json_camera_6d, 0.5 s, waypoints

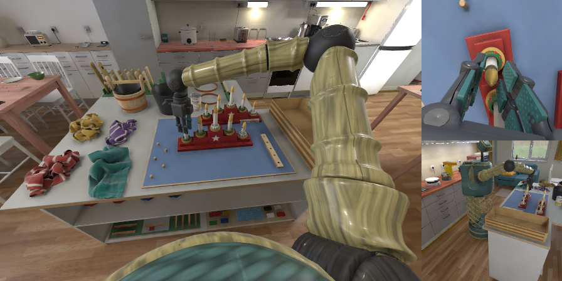R -128 -64 745, 0 73 68, 36 -64 68, 27. Base. Head -20 43. Camera 593, 0 -73 -68
{"arm": {"position": [-0.128, -0.064, 0.745], "rotation": [-0.931, -0.251, 0.264, 0.364, -0.635, 0.681], "gripper": 0.027}, "base": [0.000, 0.000, 0.000], "head": [-0.351, 0.750]}

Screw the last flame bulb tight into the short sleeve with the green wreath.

{"arm": {"position": [-0.128, -0.064, 0.745], "rotation": [-0.930, -0.253, 0.266, 0.367, -0.634, 0.681], "gripper": 0.011}, "base": [0.000, 0.000, 0.000], "head": [-0.350, 0.750]}
